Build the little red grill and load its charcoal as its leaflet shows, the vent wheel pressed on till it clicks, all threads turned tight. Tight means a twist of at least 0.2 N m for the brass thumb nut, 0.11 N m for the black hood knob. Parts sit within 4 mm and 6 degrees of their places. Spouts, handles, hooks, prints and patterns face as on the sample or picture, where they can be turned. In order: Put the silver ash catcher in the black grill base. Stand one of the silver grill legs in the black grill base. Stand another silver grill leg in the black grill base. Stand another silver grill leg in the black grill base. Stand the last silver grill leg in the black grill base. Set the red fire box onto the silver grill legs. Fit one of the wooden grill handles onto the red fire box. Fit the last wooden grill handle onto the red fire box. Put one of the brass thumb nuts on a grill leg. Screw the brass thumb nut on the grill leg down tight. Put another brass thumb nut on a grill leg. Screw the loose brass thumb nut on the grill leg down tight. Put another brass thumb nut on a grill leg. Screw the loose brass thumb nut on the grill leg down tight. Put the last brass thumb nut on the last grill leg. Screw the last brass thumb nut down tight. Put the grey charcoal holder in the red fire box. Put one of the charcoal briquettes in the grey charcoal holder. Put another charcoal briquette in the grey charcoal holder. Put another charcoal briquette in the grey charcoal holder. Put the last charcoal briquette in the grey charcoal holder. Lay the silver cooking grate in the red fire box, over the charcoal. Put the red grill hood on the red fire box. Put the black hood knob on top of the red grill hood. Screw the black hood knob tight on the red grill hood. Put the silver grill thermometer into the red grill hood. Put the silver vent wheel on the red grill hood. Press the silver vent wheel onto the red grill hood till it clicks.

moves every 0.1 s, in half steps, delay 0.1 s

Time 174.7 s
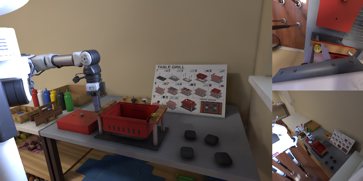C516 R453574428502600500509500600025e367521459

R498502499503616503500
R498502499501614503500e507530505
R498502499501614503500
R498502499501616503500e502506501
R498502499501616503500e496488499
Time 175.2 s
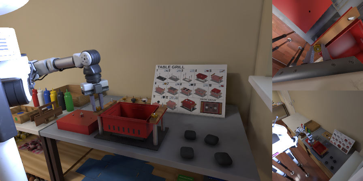C516 R453574428502600501588498547025e368528460

R498502499501614503500
R498502499501614503500
R498502499501616503500e504510501
R498502499503616503500e498484499
R498502499503614503500
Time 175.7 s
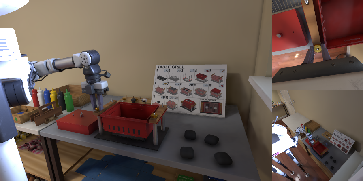C516 R453574428503600500588498452025e368529460

R498502499503614503500
R498502499502614505500
R500502500502612505500
R499502502503596503500
R499502502502574501510
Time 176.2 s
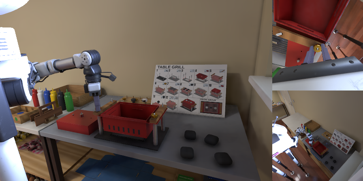C516 R453575428502600500503500400025e369532460

R499502502502542501508
hold
hold
R500500500
hold
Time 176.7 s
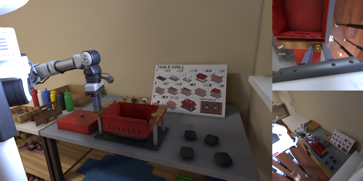C516 R453575428502600501484501401033e369533460

hold
hold
R500500500500456500500
R500500500500412500500
R500500500499388497500
R500500500499386497500
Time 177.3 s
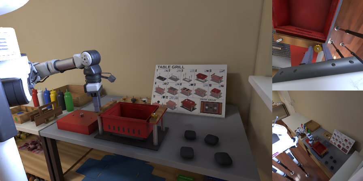C516 R453575428501600501522501402033e369529460

R500500500499386497500
R500500500499384497500
R500500500499384497500
R500500500499386497500
R500500500499386497500
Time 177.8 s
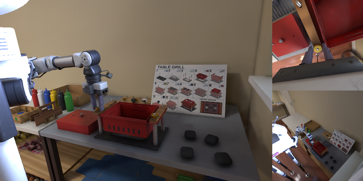C516 R453575428502600501590499456033e367524459

R500500500499386497500
R500498500499386497500
R500498500499386497500
R500500500499386497500
R500500500497384497500
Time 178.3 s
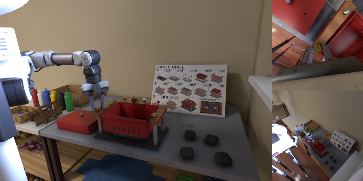C516 R453575428501600501581498559033e367514457

R500500500499384497500
R500500500499386497500
R501500498499386497500
R500500500499386497500
R500500500499386497500
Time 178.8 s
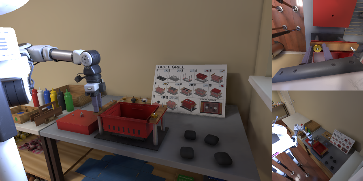C516 R453575428502600501495499600033e366505455

R500500500499386497500e499490496
R500500500499386497500e499508502
R500500500499386497500
R500498500499386497500e499504502
R500498500499384497500e499504502
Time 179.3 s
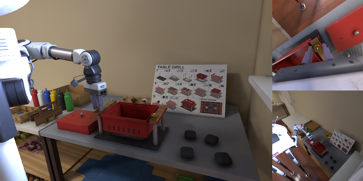C516 R453575428502600501420501559033e366503454

R502500501499384497500e499502502
R499502502498386499500e501506503
R500500500499386497500
R500500500499388497500
R500500500499404497500e502468488
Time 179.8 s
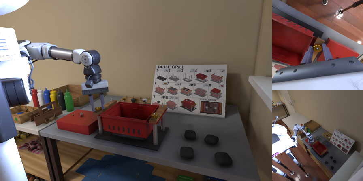C516 R453575428502600501410502456033e366501453

R500500500498428499500
R500500500500460500500
R500500500500484500500
hold
R500500500500500500467
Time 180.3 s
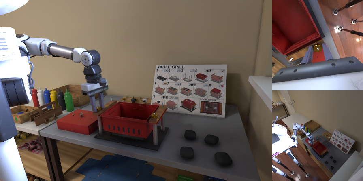C516 R453575428501600501437502422033e367498452

hold
hold
hold
hold
hold
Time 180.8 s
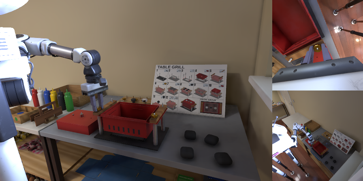C516 R453575428501600501437502422026e367498452

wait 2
R500500500500544500500
R500500500502588501500e495538513
R500500500502614501500
R500500500501614503500
R500500500501614503500
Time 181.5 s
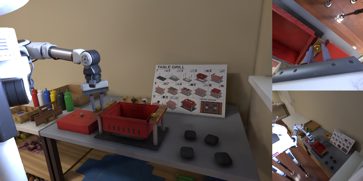C516 R453575428502600501405502469026e366504454

R500500500501614503500
R500500500501616503500e502540511
R500500500501616503500
R500500500501614503500
R500500500503614503500
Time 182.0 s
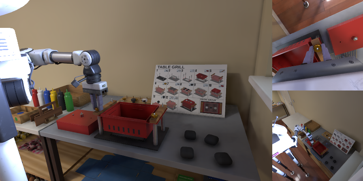C516 R453575428502600500422501563026e366513457

R500502500503614503500
R500502500503616503500e507534509
R500502500501616503500
R500502500501614503500
R500502500502614501500
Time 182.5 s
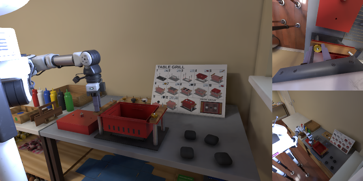C516 R452575428501600501510499600026e367521459

R498502499502614501500
R498502499502616501500e506530502
R498502499501616503500
R498502499501616503500e502504501
R498502499501614503500e501488498
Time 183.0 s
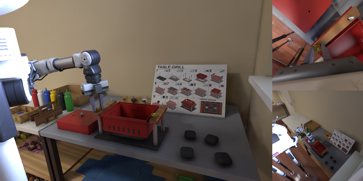C516 R453575428502600501589498546026e368528460

R498502499501614503500
R498502499501614503500
R498502499501614503500e504512501
R498502499503616503500e498484499
R498502499503616503500
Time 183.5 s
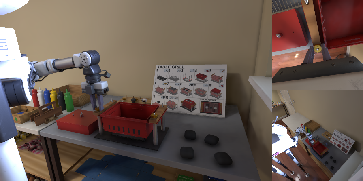C516 R453575428503600500588498452026e368530460

R498502499502616505500
R498502499502614505500
R500502500503612503500
R500502500504594501500
R499502502502572501510
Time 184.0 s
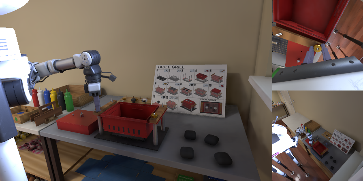C516 R453575428502600500502500400026e369532460

R499502502502542501507
hold
hold
hold
hold
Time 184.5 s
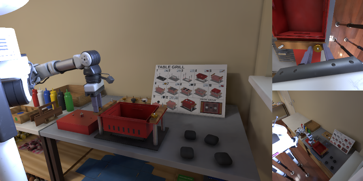C516 R453575428502600501484501401033e369533460

hold
hold
R500500500500456500500
R500500500498412499500
R500500500499388497500
R500498500499386497500
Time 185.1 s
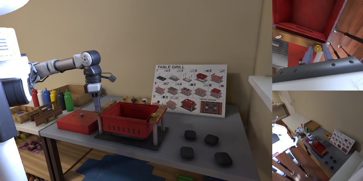C516 R453575428501600501522500402033e369531460

R500498500499386497500
R500500500498384499500
R500500500498384499500
R500500500499386497500
R500500500499386497500
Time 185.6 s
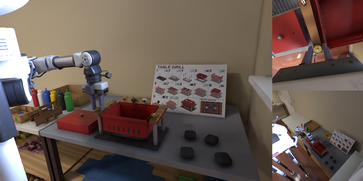C516 R453575428501600501597499474033e367522459

R500500500499386497500
R500500500499386497500
R500500500499386497500
R500500500499386497500
R500500500499384497500
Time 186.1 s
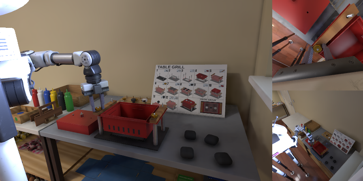C516 R453575428502600501575498566033e366514457

R500500500499384497500
R500498500499386497500
R500498500499386497500
R500500500499386497500
R500500500499386497500
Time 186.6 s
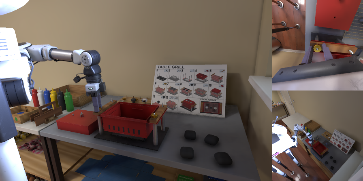C516 R453575428502600501495499600033e366507455

R501500498499386497500e501492498
R500500500499386497500e499508502
R500500500499386497500
R500500500499386497500e499506502
R500500500499384497500e501506503
